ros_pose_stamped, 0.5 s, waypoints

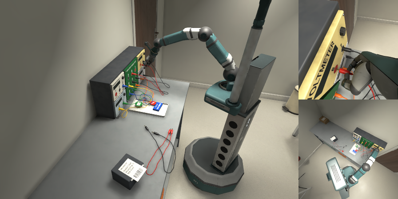R 684 281 177, 22 71 -67, 29 -70 -65, 2, tips 18 34 106, 18 57 108, 6 45 62. Base. Camera -386 1242 857, 59 -56 -58, -69 -72 0
pose: {position: {x: 0.6838, y: 0.2813, z: 0.1773}, orientation: {x: -0.909, y: -0.095, z: -0.160, w: 0.372}}
gripper: {position: 0.0018}
thumb: {thumb_x: 0.0179, thumb_y: 0.0342, thumb_z: 0.1065}
index: {index_x: 0.0184, index_y: 0.0570, index_z: 0.1079}
middle: {middle_x: 0.0063, middle_y: 0.0450, middle_z: 0.0625}
base: {forward: 0.0000, left: 0.0000, turn_left: 0.000}

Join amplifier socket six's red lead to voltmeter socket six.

pose: {position: {x: 0.6894, y: 0.2841, z: 0.1774}, orientation: {x: -0.909, y: -0.095, z: -0.160, w: 0.372}}
gripper: {position: 0.0002}
thumb: {thumb_x: 0.0189, thumb_y: 0.0402, thumb_z: 0.1030}
index: {index_x: 0.0194, index_y: 0.0510, index_z: 0.1044}
middle: {middle_x: 0.0063, middle_y: 0.0448, middle_z: 0.0631}
